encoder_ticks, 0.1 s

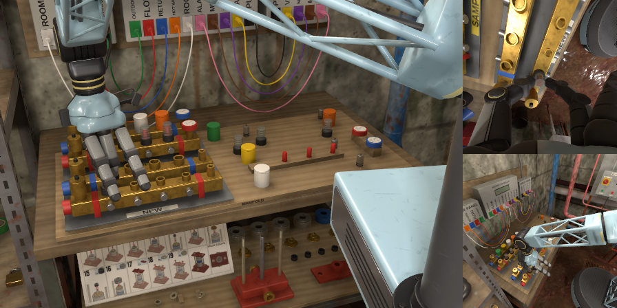R joints -76 65 -47 80 51 61 168, 570 586 114, -5 -3 -100, -86 -50 6, 17, tips 0 -21 177, 30 126 156, 0 19 177, -30 127 155. Torso joints 589. Camera -328 396 630, 88 -7 -48, -9 -100 -2
1188,2788,1511,2956,2627,2741,3954,17,0,-21,177,30,126,156,0,19,177,-30,127,155,589

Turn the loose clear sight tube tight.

1188,2785,1511,2956,2624,2743,3951,4,0,-20,177,30,127,156,0,20,177,-30,127,155,589
